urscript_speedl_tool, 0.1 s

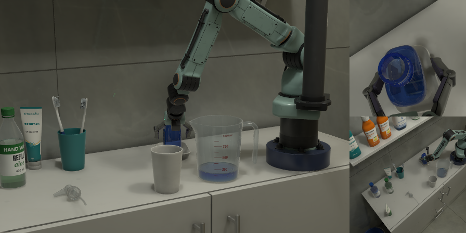R -10 416 1575, -8 72 69, 99 0 12, 76. Camera 477, 0 23 97, 100 1 0

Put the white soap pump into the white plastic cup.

speedl(in_tool([-0.124, -0.035, -0.134, -0.04, -0.58, -0.03]), a=5)
rq_move(45)
